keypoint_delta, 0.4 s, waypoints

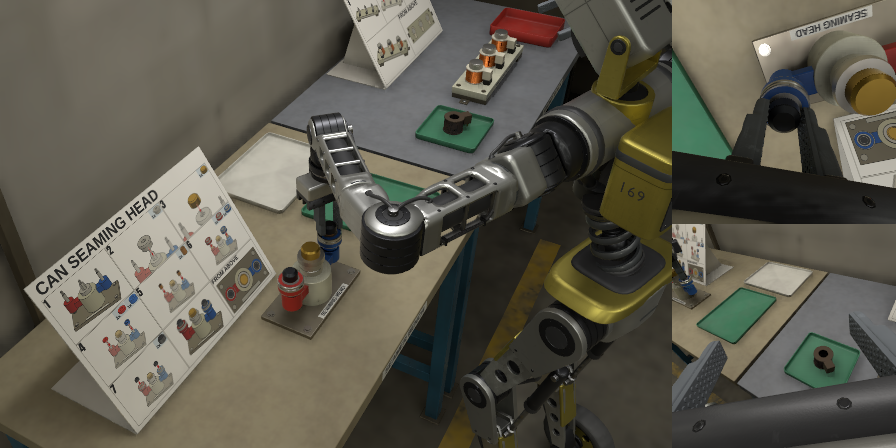R 478 681 1502, -93 34 -12, -16 -9 98, 110. L -21 875 1034, 0 100 0, -85 0 -53, 27. Base. Camera 1004, -1 65 76, 100 1 0

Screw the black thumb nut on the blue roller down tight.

R500500500 L500499499490500498510500504 B500500500
